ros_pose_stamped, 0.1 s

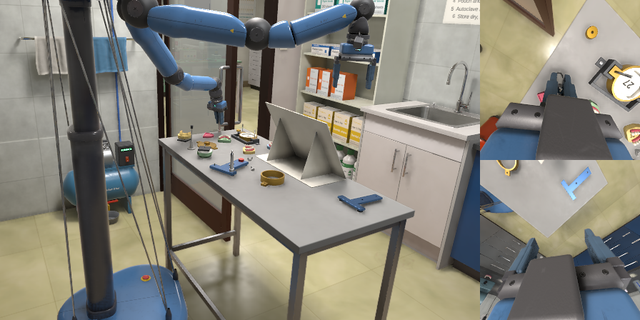R 708 -447 452, 0 0 -100, 94 -35 0, 94. L 559 577 72, 20 16 -97, 62 -78 0, 14. Base. Camera -28 -1563 648, 30 89 -34, 95 -30 4
right_pose: {position: {x: 0.7076, y: -0.4471, z: 0.4516}, orientation: {x: 0.821, y: 0.570, z: 0.001, w: 0.001}}
right_gripper: {position: 0.0940}
left_pose: {position: {x: 0.5587, y: 0.5770, z: 0.0722}, orientation: {x: -0.937, y: -0.326, z: -0.123, w: 0.042}}
left_gripper: {position: 0.0137}
base: {forward: 0.0000, left: 0.0000, turn_left: 0.000}

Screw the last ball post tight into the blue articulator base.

right_pose: {position: {x: 0.7071, y: -0.4474, z: 0.4517}, orientation: {x: 0.821, y: 0.570, z: 0.001, w: 0.001}}
left_pose: {position: {x: 0.5536, y: 0.5615, z: 0.1048}, orientation: {x: -0.942, y: -0.309, z: -0.124, w: 0.040}}
left_gripper: {position: 0.0005}
base: {forward: 0.0000, left: 0.0001, turn_left: 0.000}
